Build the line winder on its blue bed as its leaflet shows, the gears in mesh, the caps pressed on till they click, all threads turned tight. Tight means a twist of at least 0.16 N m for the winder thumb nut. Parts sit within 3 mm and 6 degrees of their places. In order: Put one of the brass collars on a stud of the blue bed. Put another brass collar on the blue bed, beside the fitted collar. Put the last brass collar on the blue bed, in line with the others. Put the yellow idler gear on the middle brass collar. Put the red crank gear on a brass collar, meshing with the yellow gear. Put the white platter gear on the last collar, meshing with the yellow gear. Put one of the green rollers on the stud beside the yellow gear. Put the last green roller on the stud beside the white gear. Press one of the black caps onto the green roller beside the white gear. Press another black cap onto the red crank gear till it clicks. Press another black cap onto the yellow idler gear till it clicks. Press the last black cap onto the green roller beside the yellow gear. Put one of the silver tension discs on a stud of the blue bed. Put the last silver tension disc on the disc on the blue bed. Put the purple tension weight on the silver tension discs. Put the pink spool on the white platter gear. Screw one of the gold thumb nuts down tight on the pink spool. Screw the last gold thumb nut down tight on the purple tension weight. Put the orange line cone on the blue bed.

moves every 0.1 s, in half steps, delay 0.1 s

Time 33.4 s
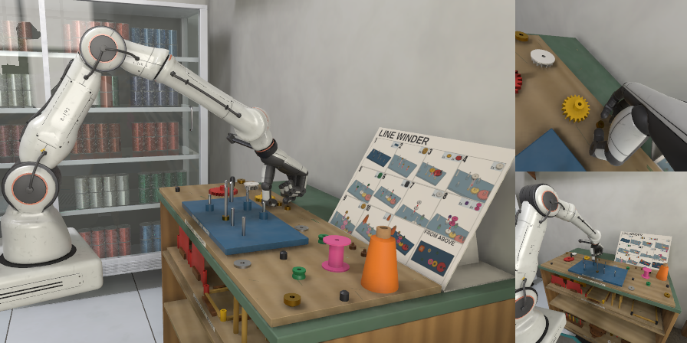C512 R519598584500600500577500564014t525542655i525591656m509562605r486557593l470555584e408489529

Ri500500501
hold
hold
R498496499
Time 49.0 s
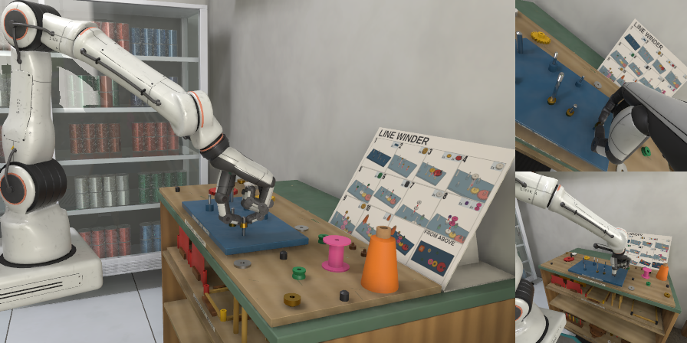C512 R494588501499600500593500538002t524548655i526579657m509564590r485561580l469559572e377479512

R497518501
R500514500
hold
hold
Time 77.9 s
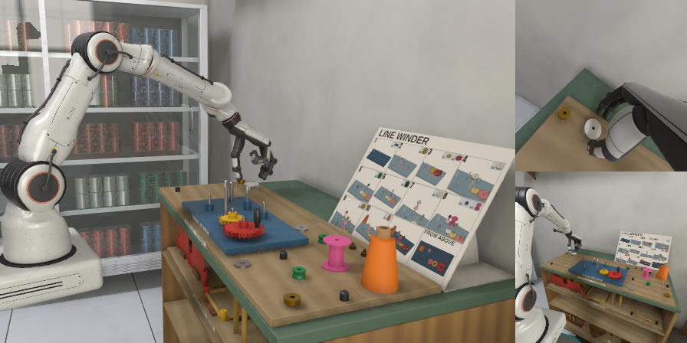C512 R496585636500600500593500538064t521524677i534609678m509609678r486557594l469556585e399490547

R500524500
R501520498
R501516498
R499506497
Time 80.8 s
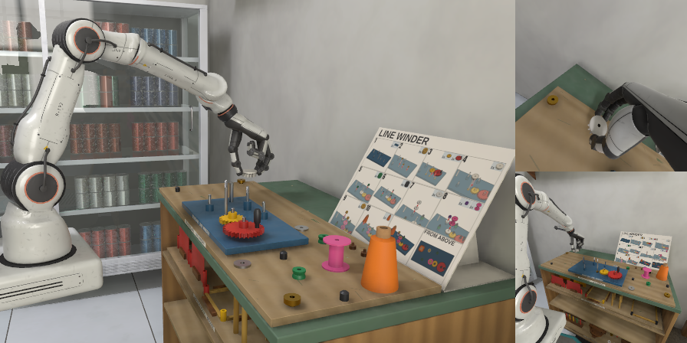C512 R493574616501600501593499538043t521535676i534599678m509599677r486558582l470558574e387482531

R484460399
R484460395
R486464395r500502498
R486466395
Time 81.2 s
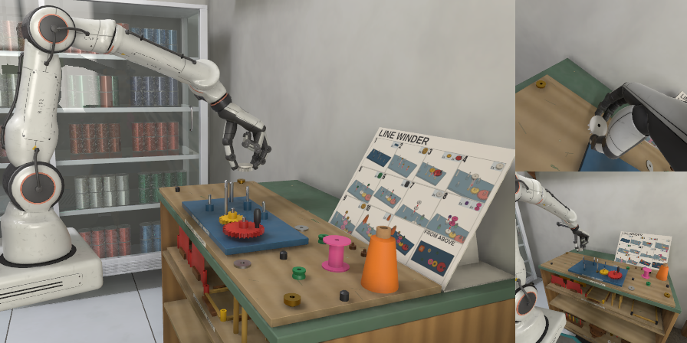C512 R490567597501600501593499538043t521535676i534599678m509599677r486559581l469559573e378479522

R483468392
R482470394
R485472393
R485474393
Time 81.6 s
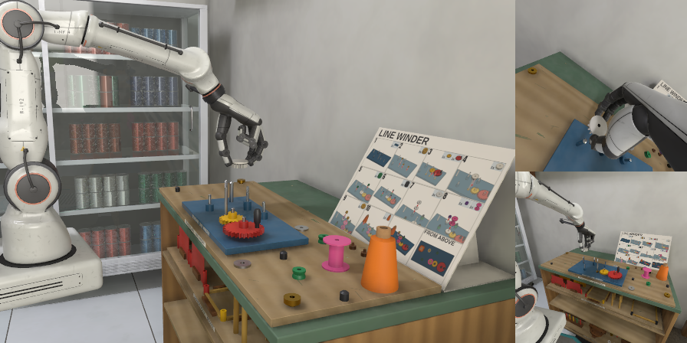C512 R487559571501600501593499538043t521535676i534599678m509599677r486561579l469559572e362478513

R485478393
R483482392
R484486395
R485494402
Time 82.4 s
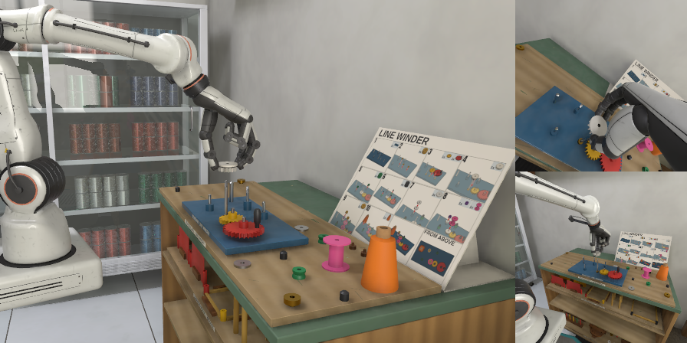C512 R481556532501600501593499538043t521535676i534599678m509599677r486561579l469559572e349480515

R499512491
hold
hold
hold
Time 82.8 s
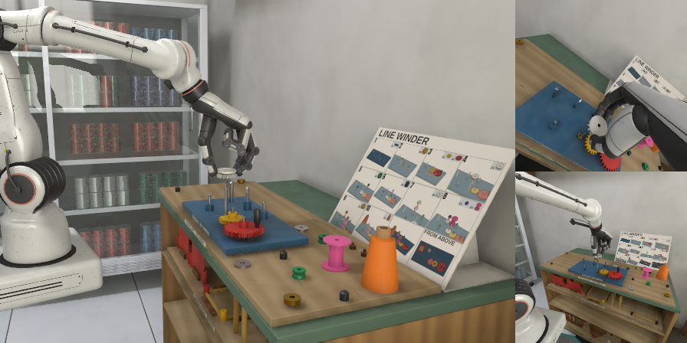C512 R481558530500600500593500538043t521535676i534599678m509599677r486561579l469559572e350480515

hold
hold
R499500502
hold
hold
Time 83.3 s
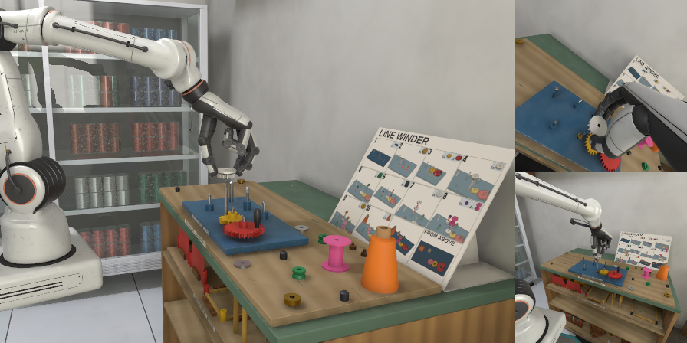C512 R481558531500600500593500537043t521535676i534599678m509599677r486561579l469559572e350480515

hold
R498502499
R497504501
R499508502
R500510500
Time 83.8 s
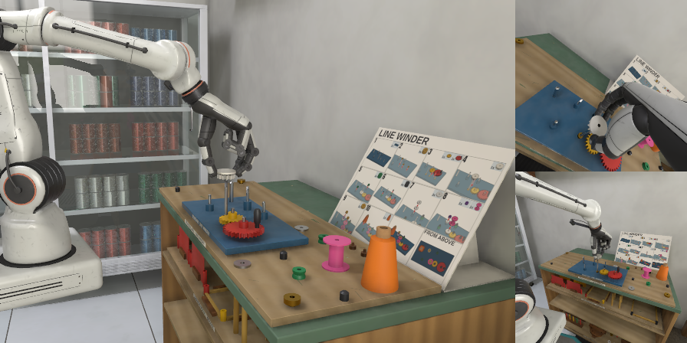C512 R481559531500600500593500537043t521535676i534599678m509599677r486561579l469559572e350480515

R498512499
R498510499t503518496m500491497
R500506500
hold
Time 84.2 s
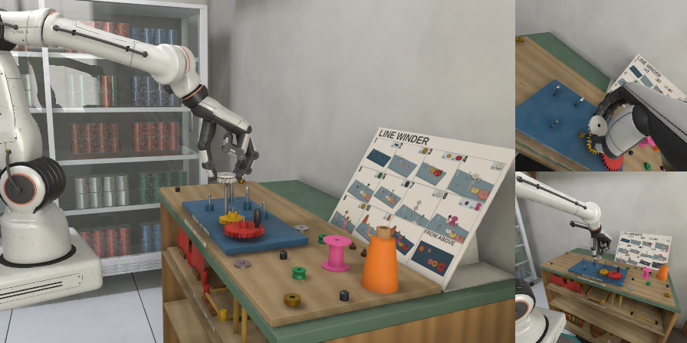C512 R481562531500600500593500537043t522535676i534599678m509598677r486561579l469559572e350480515

hold
hold
R500508500
R498518499
R498530499
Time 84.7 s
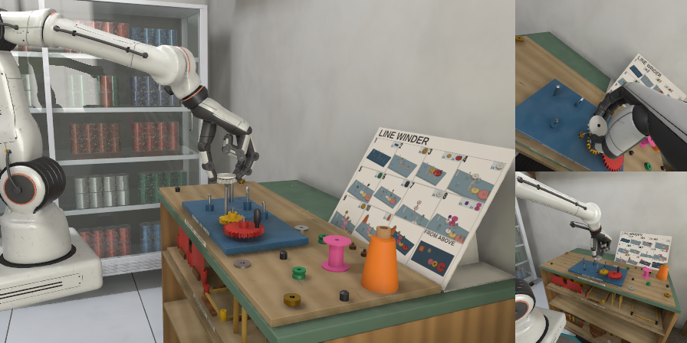C512 R481563531500600500593500537043t522535676i534599678m509598677r486561579l469559572e350480515

R500536500t501518496
R499544502
R497548501
R498548499
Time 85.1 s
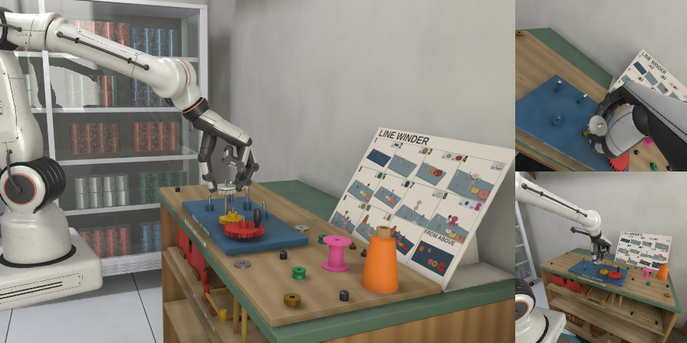C512 R481570531500600500593500537043t522535676i534599678m509598677r486561579l469559572e352479515

R498546499
R498538499
R498532499
R497524501
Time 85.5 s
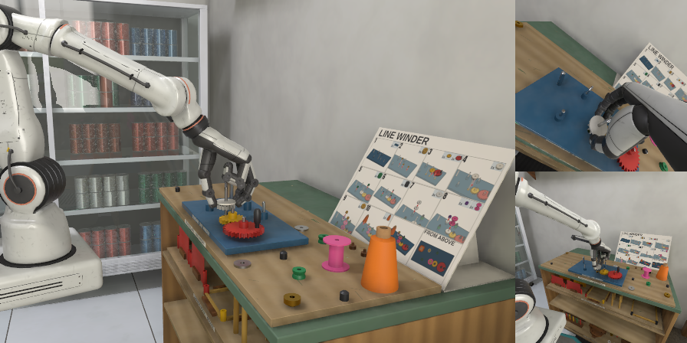C512 R481580531500600500593500538043t521535676i534599678m509598677r486561579l469559572e356479515

R497516501
R498508499
R498504499
hold
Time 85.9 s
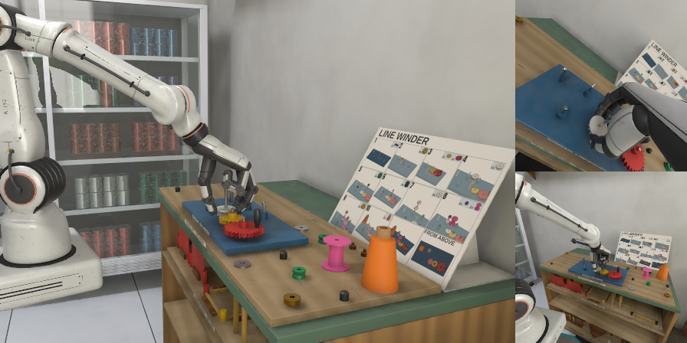C512 R481583531500600500593500537043t521535676i534599678m509598677r486561579l469559572e357479515

hold
Rt501513498i498492499m500493498
R498498499t500504499i499497499m500498499
R498496499t500499500i500501500m500501500
Rt500499500m500501500
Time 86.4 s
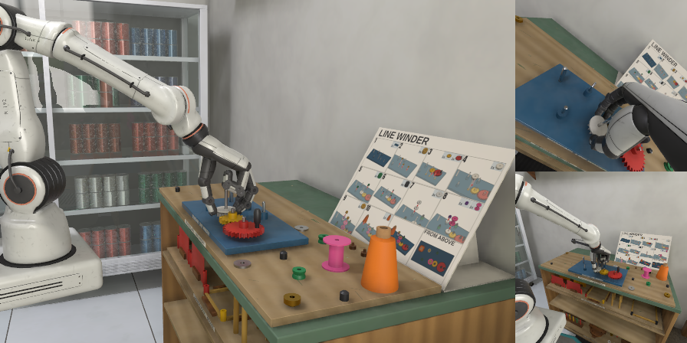C512 R481583531500600500593500537044t521534676i534600678m509599677r486561579l469559572e357479515

R500496500t500498500i500501500m500501500
R500494500t500498500i500502500m500502500
R500488500t500494500i500505500m500505500r500499502l500499502
R501480498t500492500i500507500m500508500r500496504l501497504
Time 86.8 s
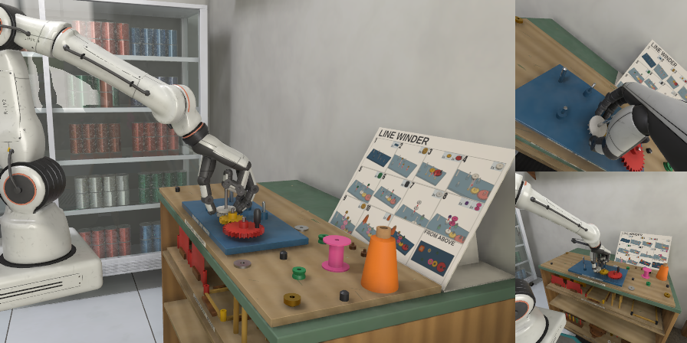C512 R481583531500600500593500537050t521532676i534603678m509602678r486561580l469559573e356479515

R502470494m500506500r500498508l501497507
R504462489502502501500r500499506l500499505
R509464484500504500500i499500500r500500504l500500503
R509474484500504500500r500500503l501500502
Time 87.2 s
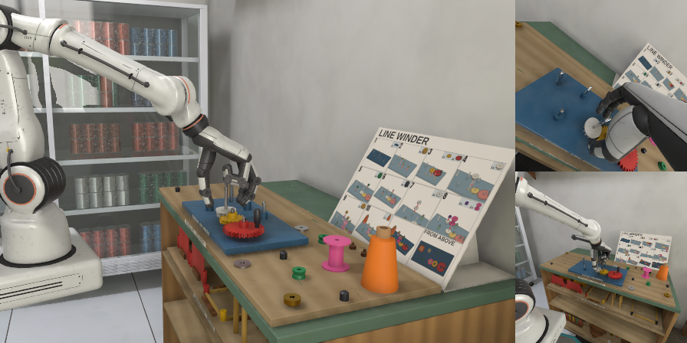C512 R481577530500600500593500537063t521525676i534609678m509609678r486558587l469556579e355479515

R506486491r500500503l501500502
R501496496r500500503l501500502
Rr500500503l500500503
Rr500500503
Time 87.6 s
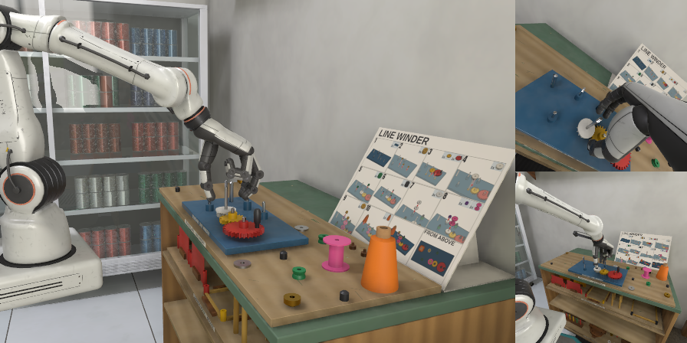C512 R482573527500600500594500535063t521524676i533609678m509609678r486557591l470556582e354479515

Ri500501500
Rt500495501i499506501m499494498
Rt500484502i496518502m498472482
Rt501476502i494530501m498461460
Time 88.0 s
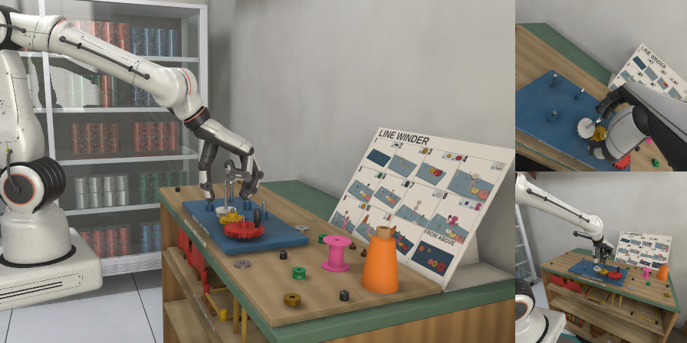C512 R482573527500600500594500535069t521517678i532618679m508596671r486558594l469556584e354479515

Rt500469498i492528498m501464442l501500501
Rt500477497i492518496m501484452
Rt500487497m501495479
Rm501499492
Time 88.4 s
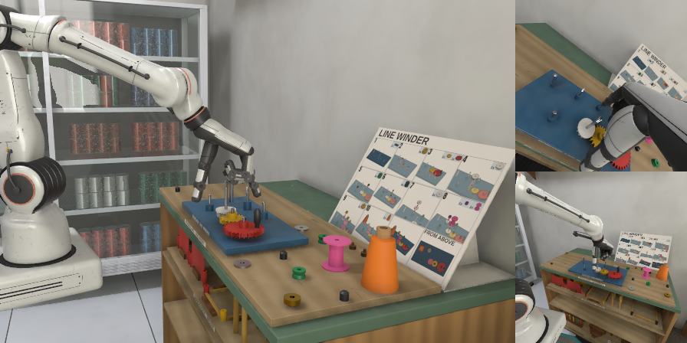C512 R482573527500600500594500535098t521485675i522646677m508562610r486558594l470556585e354479515

Rm500500496
R500496500500502500500t500503501i499497501
R502486494t500508501i500491501m500500498
R508474486500504500500t500513501i500488501
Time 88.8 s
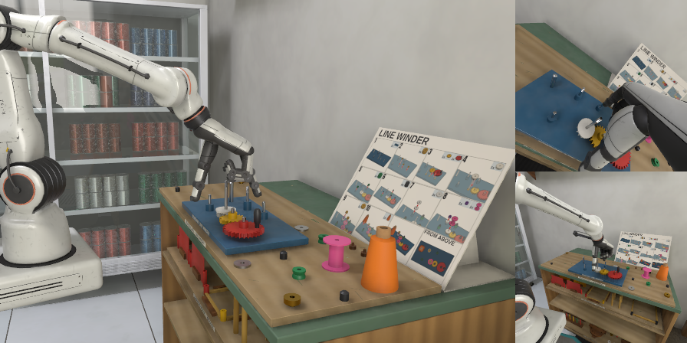C512 R483572527500600500594500535091t521489676i521640679m508562606r486558594l470556585e354479516

R518472466500508500500t500513500i500491499
R527474448499514502500t500511500i500495498
R539482429499520502500t500512500i500494499
R546490417500522500500t500513500i500489500
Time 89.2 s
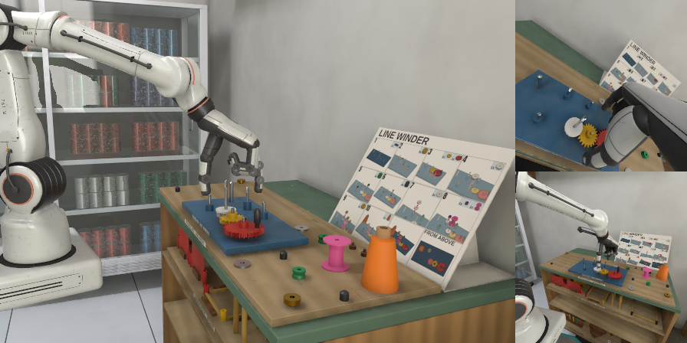C512 R488567517500600500597500525069t521505677i521629678m509562605r486558594l470556585e358479516

R547498409498524499500t500512500i500488500
R548504407498524499500t500510500i500488500
R550508406498526499500t500509495i500488491
R550512406498526499500t500509489i500488485
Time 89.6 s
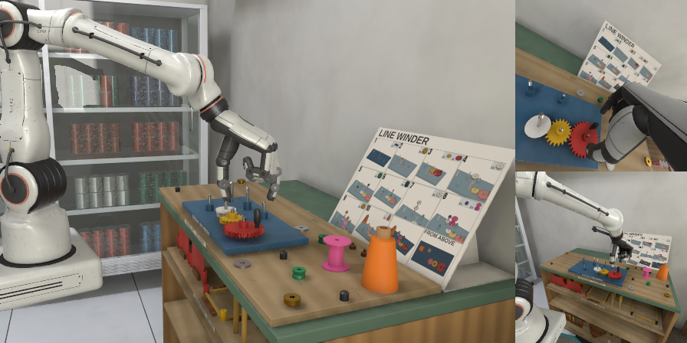C512 R499568497499600501600501507045t521520675i521611676m509562605r486558594l470556585e370478514

R547516409496524499500t501508485i502489481
R547520409496524499500t500504491i502490488
R548524412496524499500t501505489i501497494
R548526412496526499500t501507493i500498499
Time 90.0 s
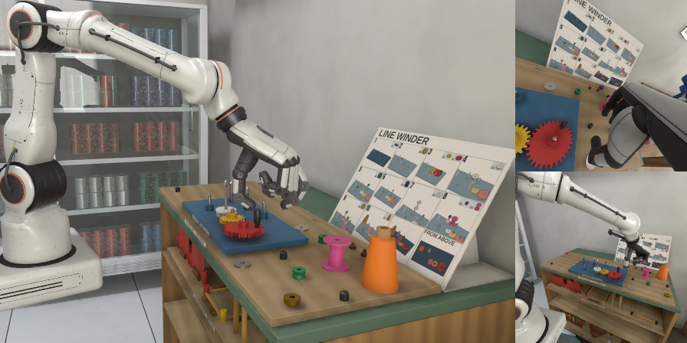C512 R509572477499600501599502489029t522529660i524598657m509562605r486558594l470556585e383480509

R545532415497524497500t501505495i500498500
R541536424497522497500
R535538434496518499500t500501499i500499500
R526538452496514499500t500502500
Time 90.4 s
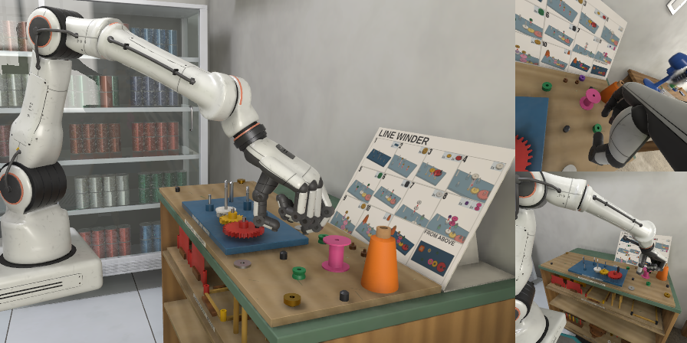C512 R518578462499600502597502475023t523534655i524597657m509562605r486558594l470556585e393483504

R514534469t501502500
R508528486497504497500t501502500
R503514497
R499506502
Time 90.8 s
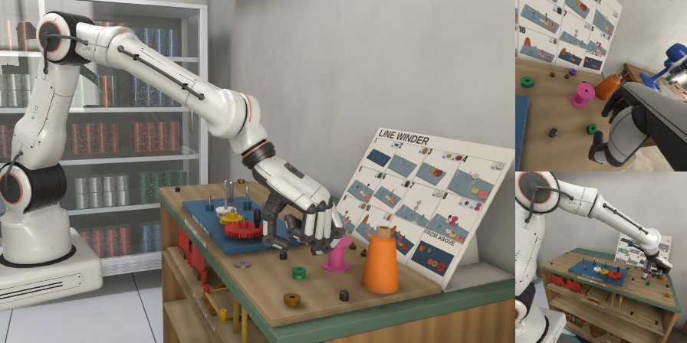C512 R521586456499600501595501469021t524537655i524597657m509561605r486558594l470556585e400485500

hold
R497498501
R497500501
R498508499
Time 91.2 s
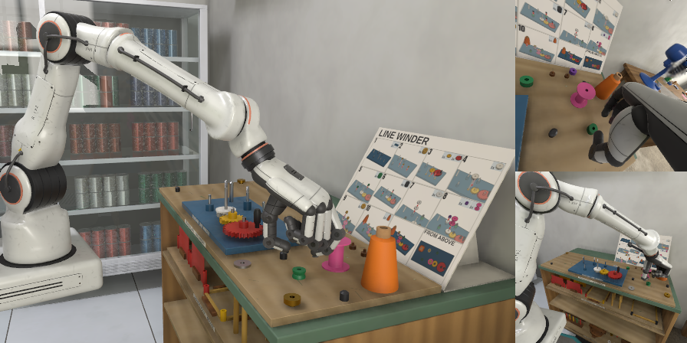C512 R521586456500600500595500469021t524537655i524597657m509561605r486558594l470556585e400485501

R498518499
R497528501
R499532502
R499532502
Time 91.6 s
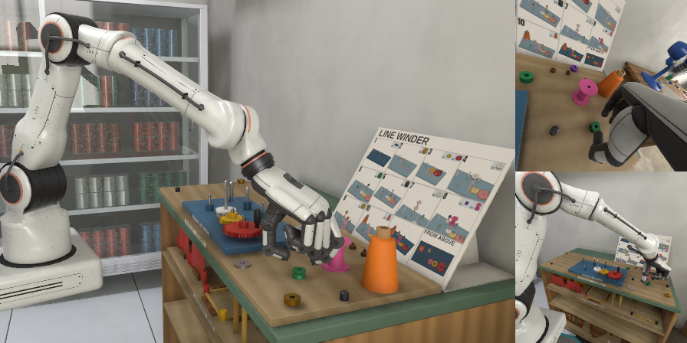C512 R521592456500600500595500469021t524537655i524597657m509561605r486558594l470556585e401486500

R499530502
R497524501
R498516499
R498506499
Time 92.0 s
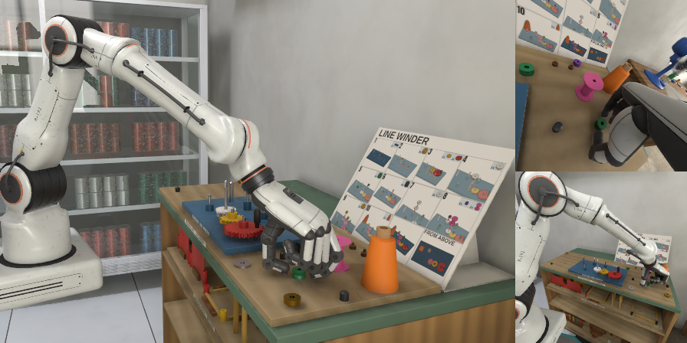C512 R521597456500600500595500469021t524537655i524596656m509561605r486558594l470556585e403487499

hold
hold
Rt501505500i501495500
Rt500511500i501489501
Rt500501500i500499500l500500499
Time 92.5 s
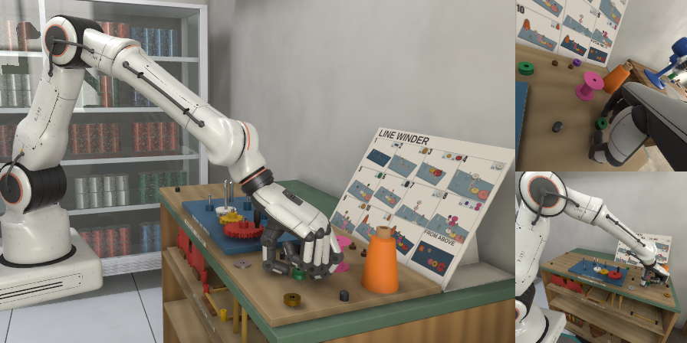C512 R521597456500600500595500469019t524538655i524595656m509561605r486558594l470556585e403487499

Rt500502499i500498499m500500497r500500497l500500497
Rt501504498i501496498m500499495r500500496l501500496
Rm500500495r500500496l501501496
Rt500504499m500500495r500500496l501501496
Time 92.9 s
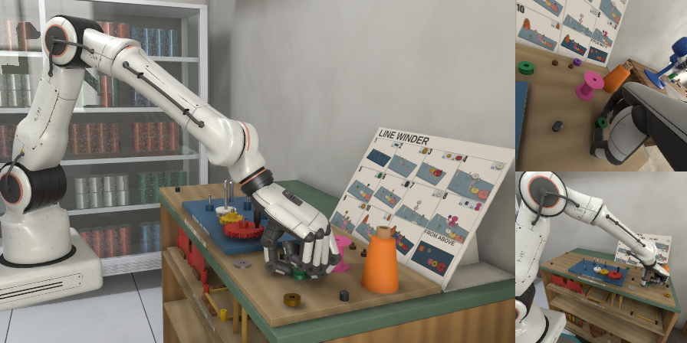C512 R521598456500600500595500469010t524544654i525589655m509561602r486557591l470556582e403487499

Rt500504499i500496499m500500495r500500496l501501497
R499494502m500500496r500501496l500501497
R499486502t501505499i501495499m500500496r500501496l500501497
R499474504m500500496r499501496l500501497
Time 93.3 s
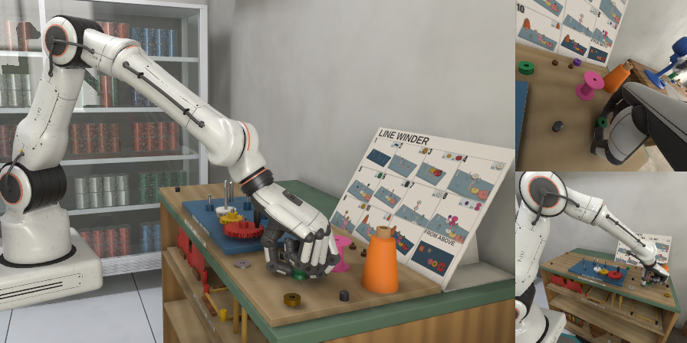C512 R521597456500600500595500469008t524545654i525588656m509561595r486558585l470558577e403487499

R499464508m500500496r499501496l500501497
R496456522t500506498i500494498m500501497l500501497
R490448541m500502498r500502498l500501498
R486444563
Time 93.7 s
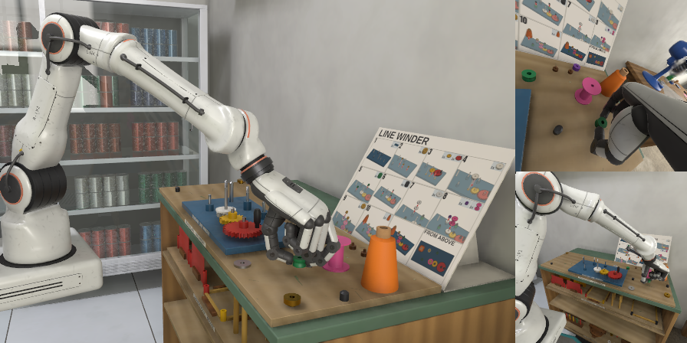C512 R521589459500600500595500469008t524546654i525588656m509562590r486559581l469559573e398484502

R483448579m500502499r500502498
R481458590
R481462596
R480468598
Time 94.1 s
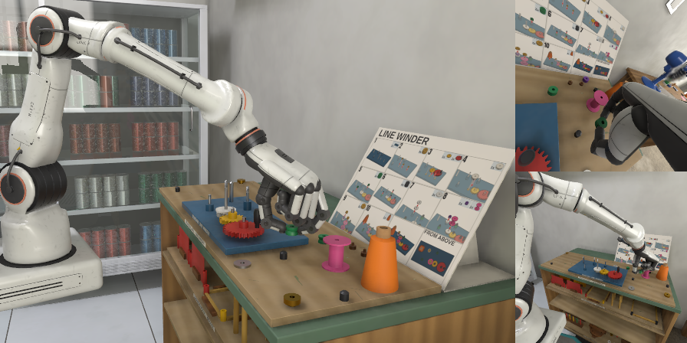C512 R518580474501600500595499469009t524546654i525588656m509564589r486561579l469560572e391481508

R480474600
R479480601
R479484601
R478488603
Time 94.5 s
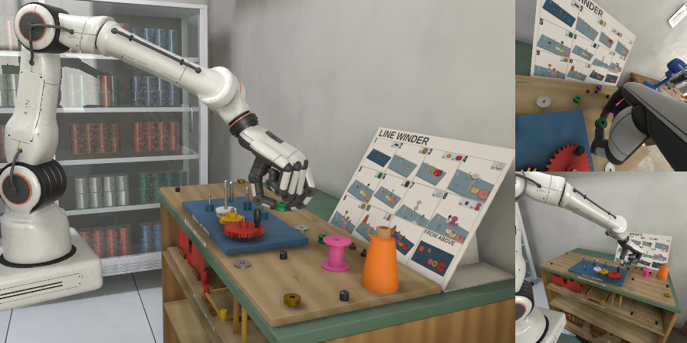C512 R513574495501600499595499469009t524546654i525588656m509564589r486561579l469560572e382479513

R479492601
R479500601
R482506594
R484514584
